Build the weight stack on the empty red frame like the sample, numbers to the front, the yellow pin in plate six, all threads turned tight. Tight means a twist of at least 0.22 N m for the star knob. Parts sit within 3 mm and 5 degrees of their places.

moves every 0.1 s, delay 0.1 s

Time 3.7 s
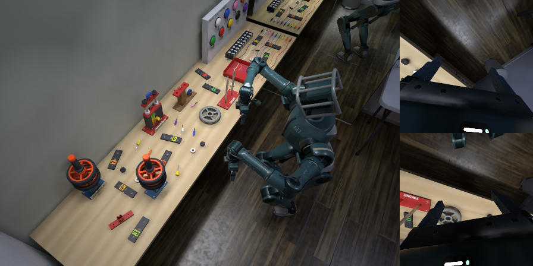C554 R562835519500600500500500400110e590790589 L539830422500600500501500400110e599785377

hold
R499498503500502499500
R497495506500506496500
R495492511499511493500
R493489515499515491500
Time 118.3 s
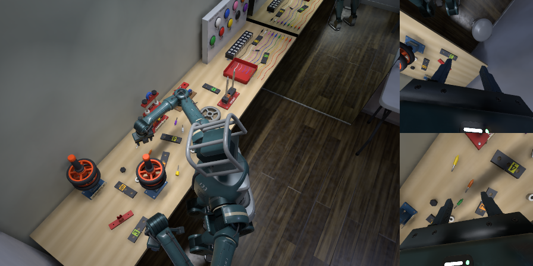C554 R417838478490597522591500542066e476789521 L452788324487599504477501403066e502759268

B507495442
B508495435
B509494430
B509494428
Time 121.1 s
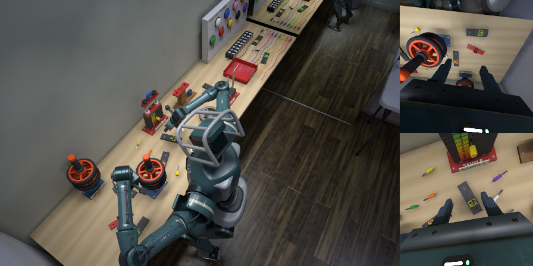C554 R448847507457587524548500588066e534791537 L420788373490599510435501424066e441759299

R492506483502473506500
R493506483501473507500
R493506482501472507500
R493506482500472507500
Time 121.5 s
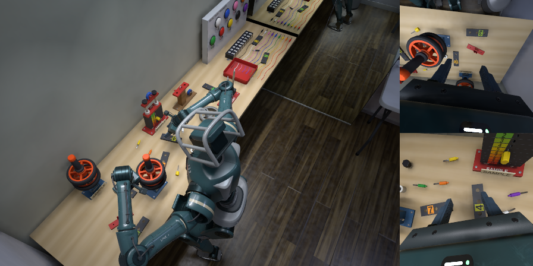C554 R445850499443582504507500600066e540791536 L420788373490599510435501424066e441759299

R494506481499472507500
R495506481499472507500
R496506480498472507500
R496506480497472506500
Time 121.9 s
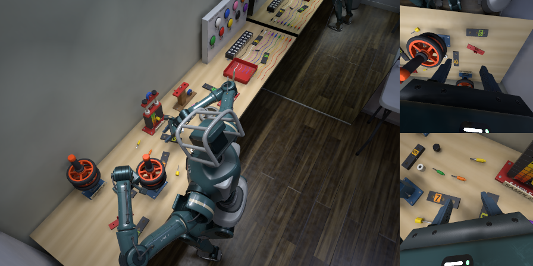C554 R443852492438576481470500595066e542791536 L420788373490599510435501424066e441759299

R496506480497472506500
R497505480496473506500
R498505479496473505500e481505503
R498506479495472505500e475508502
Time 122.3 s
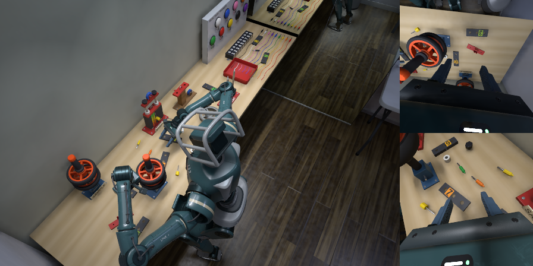C554 R441855483445569452435500576066e538793536 L420788373490599510435501424066e441759299

R498505478494471505500e472512501
R500506478493472505500e471513500
R500505480494475504500e470515498
R499504483495479503500
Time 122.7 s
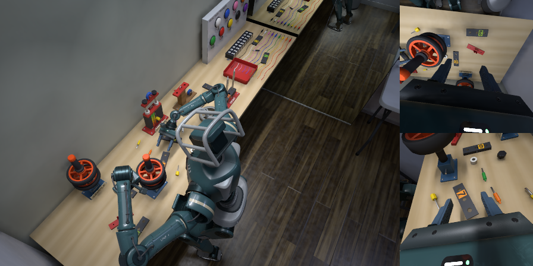C554 R441858473469559426408500538066e523799536 L420788373490599509435501424066e441759299

R500504486496485501500
R500504489498491500500
R499503494
R499501498500499501500
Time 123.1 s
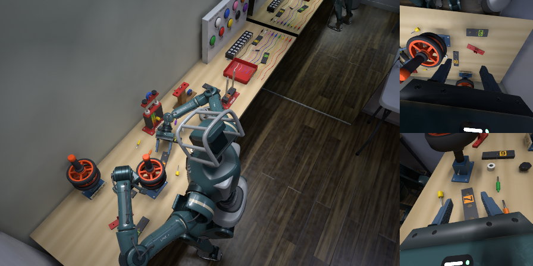C554 R441860467484555418402500519066e516803535 L420788373490599510435501424066e441759299

R500500500
R500500500500500500500
R500501500
R500507500
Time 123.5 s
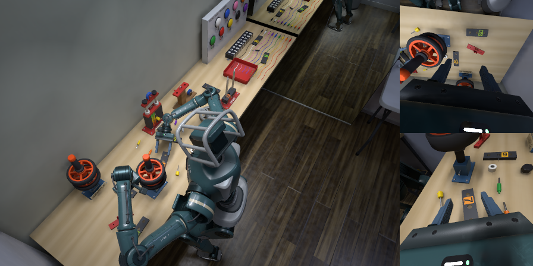C554 R440860467484555418402499518066e516803535 L420788373490599510435501424066e441759299

R500515499499501499500
R500523499
R499528499499501499500
R499527499
